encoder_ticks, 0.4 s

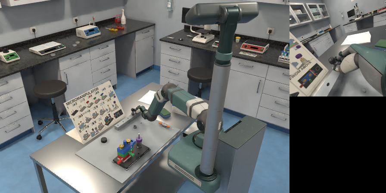R joints 15 85 64 -37 72, 815 -169 66, 80 38 -47, 42 -91 0, 2, tips 15 38 124, 24 54 126, 6 55 125. Torso joints 840. Base. Camera -471 874 1125, 65 -58 -49, -67 -74 0
2223,3013,2781,1627,2871,2,15,38,124,24,54,126,6,55,125,840,0,0,2048

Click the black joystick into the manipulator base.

2211,2869,2996,1560,2864,0,16,47,121,22,48,124,6,50,123,840,0,0,2048
